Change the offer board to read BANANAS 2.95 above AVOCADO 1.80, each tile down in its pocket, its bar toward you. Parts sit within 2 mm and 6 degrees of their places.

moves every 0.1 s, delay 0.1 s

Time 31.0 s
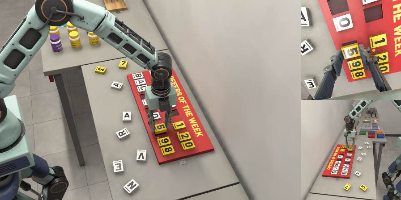C547 R504737439500600500596500528043e434614439

R508491464
R511496455
R512498451
R512501450
R512504450
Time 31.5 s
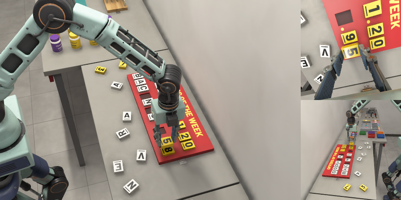C547 R509735416499600501596500528043e438615428

R511507454499500499500
R510511461
R507517472
R504521482499500500500
R502514492
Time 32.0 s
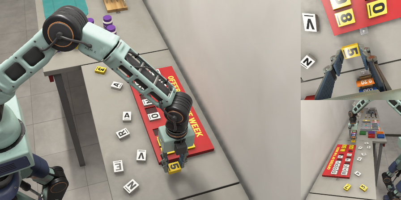C547 R514742397500600500596500528043e446621419

hold
hold
hold
R499505501
R499509501
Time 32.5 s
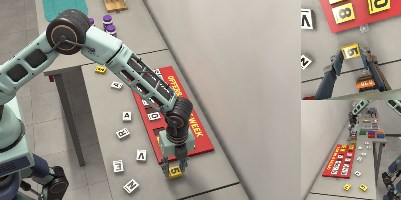C547 R514744397500600499596500528043e446622419

R500509500
R500507500
R500505500
R500505500
hold
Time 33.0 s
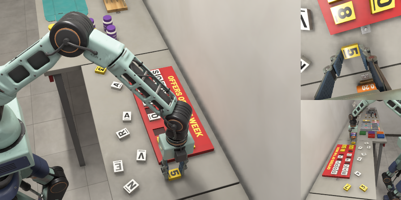C547 R514748397500600499596500528043e448624419

hold
hold
R500500500500499500513
hold
hold
hold
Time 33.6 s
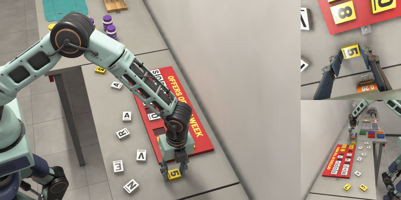C547 R514748397500600500596500529056e448624419

hold
hold
R500497500
R500490500
R497482499
R493475498500498500500
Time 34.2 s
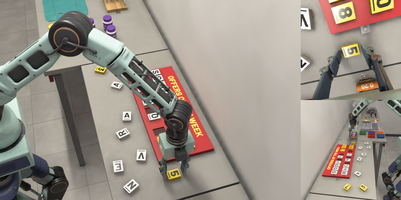C547 R513743397500600500596500529056e446621419

R485476496501495500500
R476484492500491500500
R468493489500488501500
R463498488500486501500
R461500487500485501500
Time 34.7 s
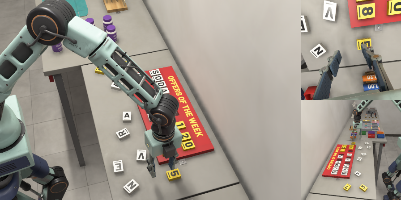C547 R500737392500600500589500546056e436610415

R460501487500484501500
R462503487500485501500
R466505489500487501500
R473509491500490501500
R482512494500494500500
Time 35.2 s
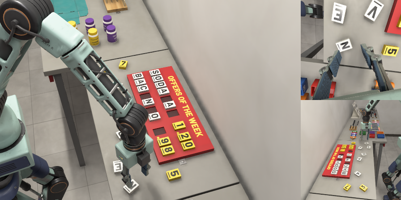C547 R481739386500600500574500567056e427603409

R490511497500497500500
hold
R500501500
hold
hold
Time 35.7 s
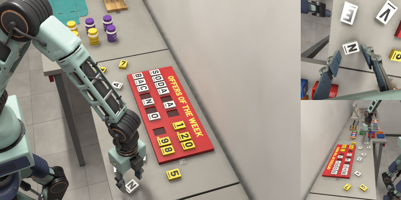C547 R478742385500600500572500569056e427603408

R500507501
R500513502
R500515501
R500513500500499500500
R500508500
